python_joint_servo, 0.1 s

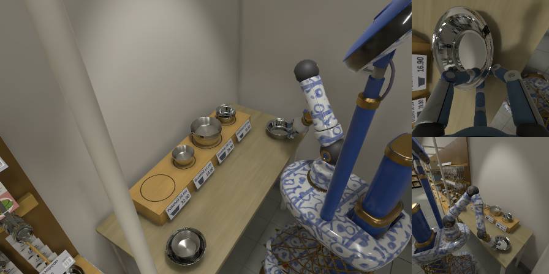R joints 3 38 -41 137 -70 -47 -144, 432 -191 45, 55 5 -84, -83 -10 -55, 11, tips 0 -8 144, 14 8 148, -14 8 147. Torso joints 528. Camera -367 872 1107, 65 -41 -65, -57 -82 -5
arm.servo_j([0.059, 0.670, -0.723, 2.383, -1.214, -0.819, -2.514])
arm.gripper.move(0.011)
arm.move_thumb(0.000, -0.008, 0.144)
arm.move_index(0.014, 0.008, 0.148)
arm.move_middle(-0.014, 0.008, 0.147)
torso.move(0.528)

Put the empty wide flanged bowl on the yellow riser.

arm.gripper.move(0.000)
arm.move_thumb(0.000, 0.006, 0.138)
arm.move_index(0.009, 0.005, 0.146)
arm.move_middle(-0.009, 0.005, 0.146)
